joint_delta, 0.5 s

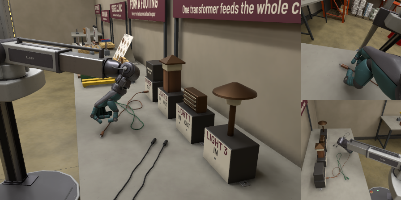R joints 17 85 194 -28 -110 166, 603 -282 890, 10 -36 -93, -99 -3 -10, 8, tips 17 29 104, 18 67 105, 6 36 87, -8 32 78, -18 32 70. Torso joints 639. Base. Camera 876 -1189 1309, -10 94 -33, 100 10 -2

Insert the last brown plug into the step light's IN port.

R513479500501522506499t500500500i500500499m500500500r500500500l500500500 B500500500
